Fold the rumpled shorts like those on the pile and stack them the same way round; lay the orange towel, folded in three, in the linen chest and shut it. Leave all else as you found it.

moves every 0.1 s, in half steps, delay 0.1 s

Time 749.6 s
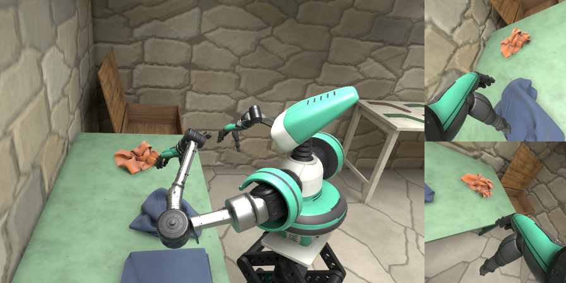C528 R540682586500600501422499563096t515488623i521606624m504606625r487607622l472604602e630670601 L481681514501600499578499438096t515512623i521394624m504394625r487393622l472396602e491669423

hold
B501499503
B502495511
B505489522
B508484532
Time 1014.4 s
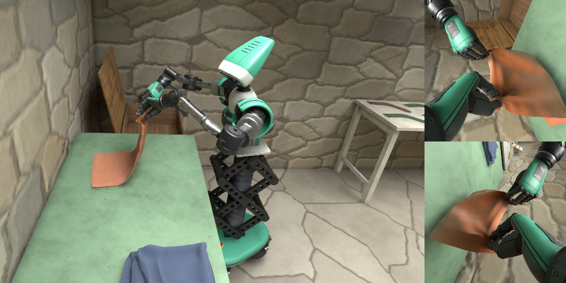C528 R427663637429571497504500400002t515536625i522553627m505552627r487547622l472549609e482659735 L436663592433570475535500406004t515462624i522446627m503441624r487450621l473449610e534644524

hold
hold
hold
hold
hold
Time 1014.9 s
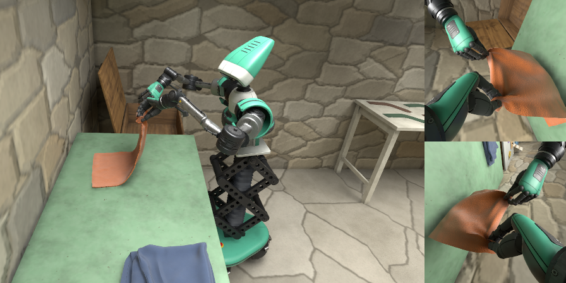C528 R427663637429571497504500400002t515536625i522553627m505552627r487547622l472549609e482659735 L436663592433570475535500406004t515462624i522446627m503441624r487450621l473449610e534644524

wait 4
R510508503502498496500 L508508501502500496500
R521518505503498493500 L519518503503500493500e511500495
R530530508501496492500 L531530505503502490500e517498493
R539538510501496487500 L539538507504504488500
R542542512501496484500 L543542509505504487500
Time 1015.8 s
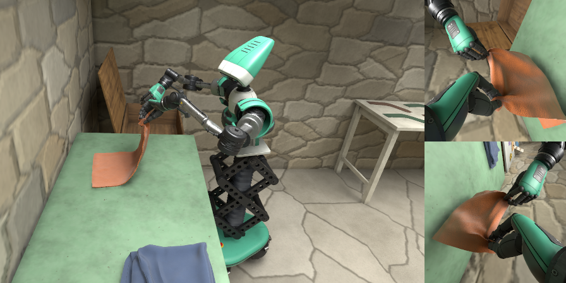C528 R431667638432573497506501400002t516536625i522553627m505552627r487547622l472549609e483660737 L440667593436574477534500406004t515462624i522446627m503441624r487450621l473449610e536644523

R542544512502496486500 L543546509505504487500
R541544510502494486500 L543546509504504485500
R541544510501494484500 L543546509504504485500
R541542510501496484500 L543546509505504487500
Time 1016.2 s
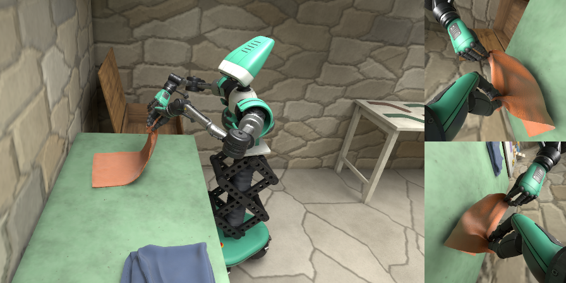C528 R441677640440580495509501400002t516536625i522553627m505552627r487547622l472549609e487663742 L449677595443580481530499405004t515462624i522445627m503441624r487450621l473449610e540646521

R541544510502496486500 L543546509505504487500
R540544508502494486500 L542546507504504485500
R539544510502494486500 L540548508504506485500
R540546511501496487500 L540548508505504487500
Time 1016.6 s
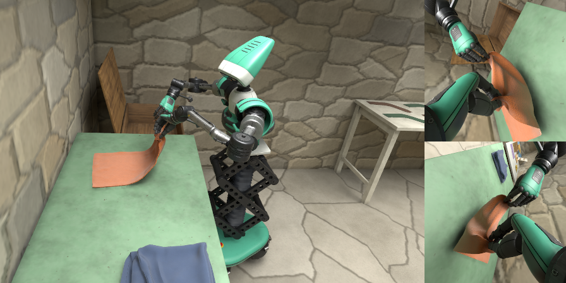C528 R450687642449586494512501401002t516536625i522553627m505552627r487547622l472549609e490666745 L458686597451586486527500404004t515461624i522445627m503441624r487450621l473449610e544649520

R540546508501496487500 L540546508504504488500
R540546508502496489500 L540546508502504489500
R540546508502496489500 L539546507502504489500
R539546510502498489500 L539548507502502489500
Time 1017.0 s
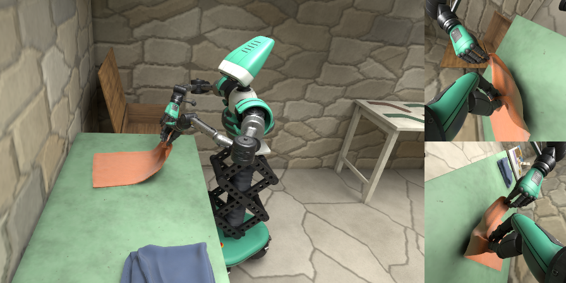C528 R459697644457590494516500401002t516536625i522553627m505552627r487547622l472549609e494669749 L467697599458590490524500403004t515461624i522445627m503441624r487450621l473449610e548651519

R539546510502498489500 L539548507503502490500
R537546508503496490500 L537548508503504490500
R537546508503496490500 L537548508502504489500
R537548508502496489500 L536548506502502489500
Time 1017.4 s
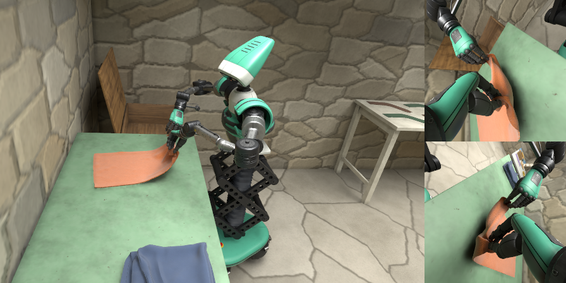C528 R467707645464593494518501402002t516536625i522553627m505552627r487547622l472549609e498671751 L476707601465593492522500402003t515461624i522445627m503441624r487450621l473449610e551654518

R536550509502496489500e514504510 L536548506502504489500
R535550508502496489500 L535548508503504490500
R535550508502496489500 L535550508503504490500
R535550508503498490500 L533552506500504490500e498508501
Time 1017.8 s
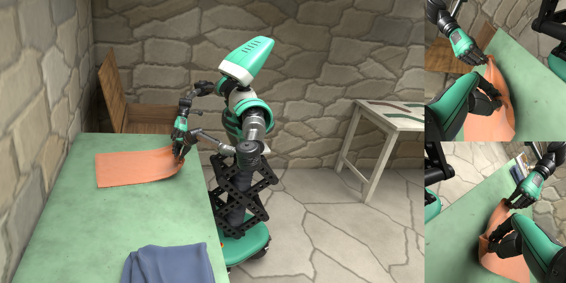C528 R475718647472596495520501402002t516536625i522553627m505552627r487547622l472549609e501673753 L484718602472596495519500402003t515461624i522445627m503441624r487450621l473449610e553656518

R532548507501498492500 L531550505500504490500e496506501
R525540507501496492500 L525540504501502492500t505462479
R518530505 L519528503501502494500
R511514502 L510514503
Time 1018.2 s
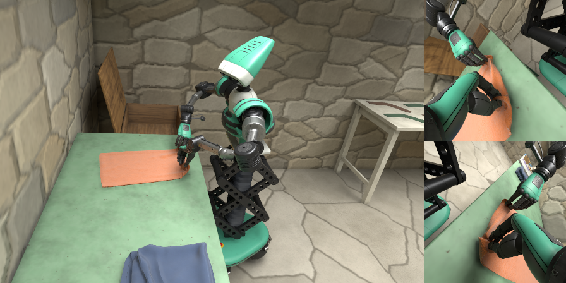C528 R482729649479598496522501403002t516536625i522553627m505552627r487547622l472549609e504675754 L491729604479598496517500401003t515461624i522445627m503441624r487450621l473449610e553658518

hold
hold
hold
R500502500500500497500 L502502499500500497500
R503506500501500494500t503532485i497481492m499492495r500506501l498505501 L506506498501500494500t504470485i497521491m501503498r500495501l498495501
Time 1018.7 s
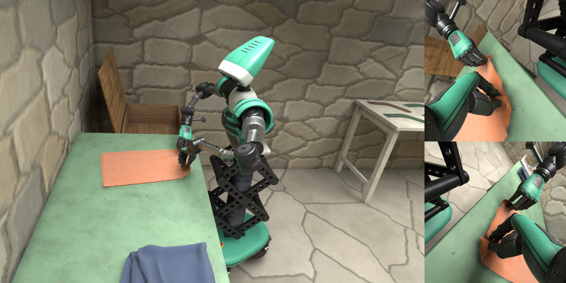C528 R483731649480598496523501403002t516536625i522553627m505552627r487547622l472549609e505676754 L492731604480598497517500401003t515461624i522445627m503441624r487450621l473449610e553659519

R507506503501500494500t500506497i499504500m498511499r498521502l496520503 L506506498501500494500t501496497i499498499m501490501r500484502l497484503
R507504503501500494500t499478500i499523500m499529499r499534502l499530502 L507506500499500496500t500524501i499475500m501481502r498468501l499469501
R507502503t498470500i498527499m500531498r499531499l502530499 L508504501499500496500t500533500i499472498m500477501r500474500
R508502501500500497500t499467500i498529497m501524499r502518498l503520497 L508502501t501535500i498473497m500481501r501484499l501484498
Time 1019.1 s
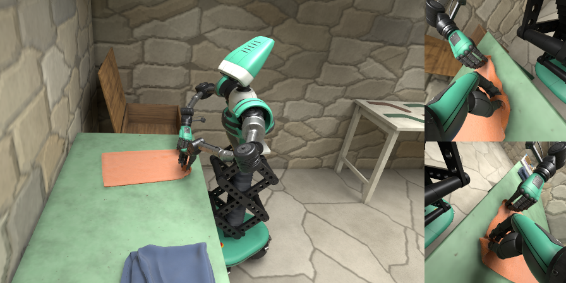C528 R484732649483599496523500403011t516535624i522560627m503563626r486566624l469567612e505676754 L493732604483599497517500401014t515464624i522438627m504432625r487435623l470433612e553659519

R511500502500500497500t500485499i499516498m500510499r502509498l502511498 L508500501500500497500t500516499i499487498m500490500r502491499l502491498
R511500502500500497500t500497499i499506499m500502500l501505499 L510500500500500497500t500503500i499496500m500497500r501494499l502494498
R508498501500500497500t500502500 L510498503502500496500i500501500
R508496501501500494500 L510496503502500496500
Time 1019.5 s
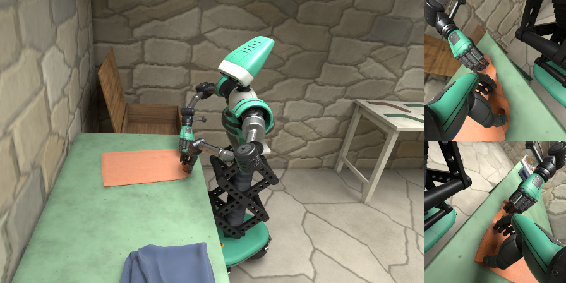C528 R486732650485599497523500403065t515506624i521586625m504586625r487585622l472588610e505676755 L495732604485599497517500401066t515494624i521413625m504414626r488416622l472414610e553659519

R506494501l500501499 L507494503499500496500t500499500l500499500
R504492502500500497500l500501499 L504492499499500496500
R503490500501500494500l500501500 L503490500502502496500
R501490502l500501500 L502490499502500496500
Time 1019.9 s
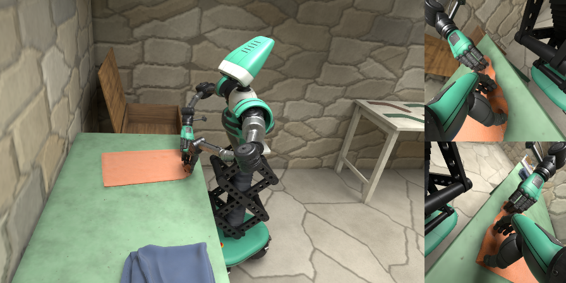C528 R488731650488599497523500403063t515508624i521586625m504585625r488586622l473584611e505676755 L497731604489599498517500401063t515492625i521415625m504414626r488414621l473412609e553659518

Rl500501499
Rl499502499
Rl499504499
hold
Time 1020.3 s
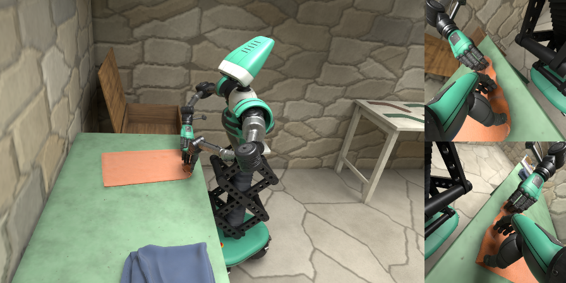C528 R488730650490599498522500403063t515508624i521586625m504585625r488586622l473585610e505675755 L497730604490600499517500401063t515492625i521415625m504414626r488414621l473412609e554658518

hold
R497486500502500499500 L497486500
R494472502500502497500l500501499 L495472496499498498500
R488458504499506496500 L489458491499494496500
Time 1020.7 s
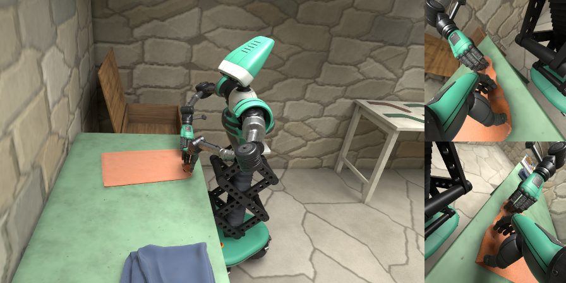C528 R488729650491600498522500403063t515508624i521586625m504585625r488586622l472589609e504675755 L497729604490600499517500401063t515492625i521415625m504414626r488414621l473412609e554658518

R481450504501512494500l500500499 L484450487501490494500
R474446501502518496500l500499500 L479446483500482497500
R473450500502522499500 L477448477500476500500
R472452498500524500500 L474452474500474500500
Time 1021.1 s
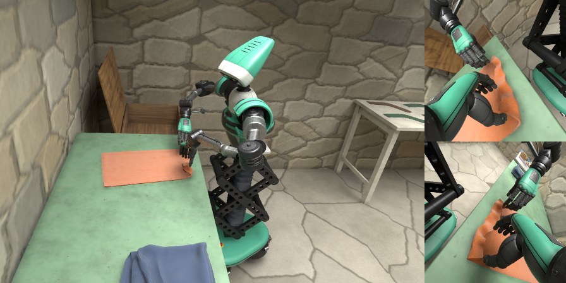C528 R483717651494600499512500401063t515508624i521586625m504585625r488586622l472588609e503671755 L493717601493600498527500404063t515492625i521415625m504414626r488414621l473412609e557654518

R468454496500526500500 L473456472500474500500
R465460495500526500500 L471458469500476500500
R462464495501522502500 L469462466500478500500
R469472495501518502500e484488491 L475472471500482500500
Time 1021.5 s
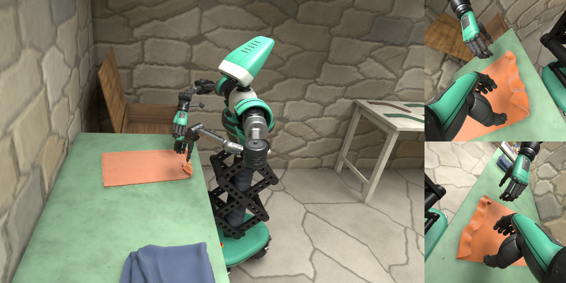C528 R477709650493600500495500400063t515508624i521586625m504585625r488586622l472588609e501670754 L488709595493600497542500409063t515492625i521415625m504414626r488414621l473412609e560652517

R478480496500514500500 L481480479500486500500
R489490498 L490490490
hold
L500500500
